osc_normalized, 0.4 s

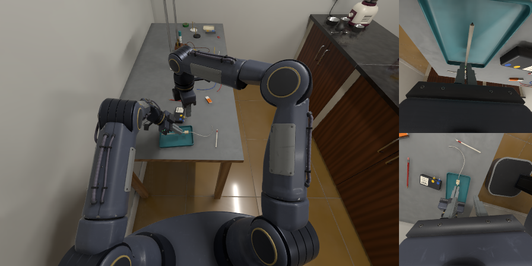R 553 -29 251, 3 0 -100, -98 -22 -3, 38. L 599 13 52, -6 -62 -78, 100 -6 -4, 4. Camera 48 -11 767, 59 -9 -80, -14 -99 0

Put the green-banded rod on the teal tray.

[0.000, 0.000, 0.000, 0.000, 0.000, 0.000, 0.31, 0.004, 0.002, -0.158, 0.000, 0.000, 0.000, 0.99]
